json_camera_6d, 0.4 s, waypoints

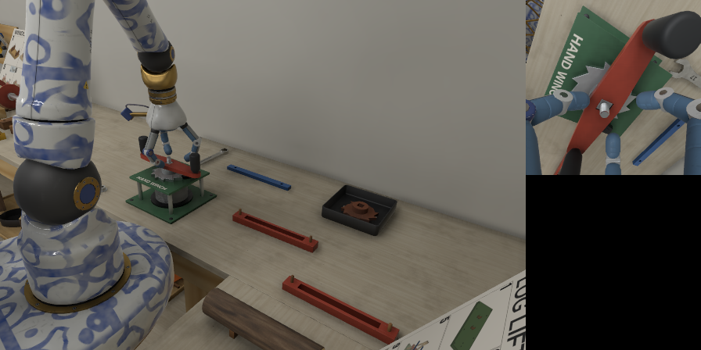R -218 -39 955, 2 85 52, 55 -44 71, 57, tips 0 -37 138, 31 18 138, -31 18 137. Base. Camera 517, 3 -89 -46
{"arm": {"position": [-0.218, -0.039, 0.955], "rotation": [-0.832, -0.277, 0.480, 0.554, -0.442, 0.705], "gripper": 0.057, "thumb": [0.000, -0.037, 0.138], "index": [0.031, 0.018, 0.138], "middle": [-0.031, 0.018, 0.137]}, "base": [0.000, 0.000, 0.000]}

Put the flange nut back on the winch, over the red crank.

{"arm": {"position": [-0.225, -0.085, 0.933], "rotation": [-0.876, -0.246, 0.416, 0.483, -0.465, 0.742], "gripper": 0.050, "thumb": [0.000, -0.032, 0.134], "index": [0.026, 0.016, 0.133], "middle": [-0.026, 0.016, 0.132]}, "base": [0.000, 0.000, 0.000]}
